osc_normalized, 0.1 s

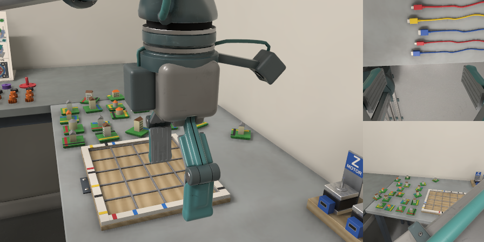R 732 -569 209, 0 0 -100, 0 -100 0, 96. Base. Camera 625 -852 404, 34 86 -38, 93 -36 2

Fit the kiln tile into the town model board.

[0.000, 0.000, 0.000, 0.000, 0.000, 0.000, -1.00, 0.148, 0.004, -0.001]
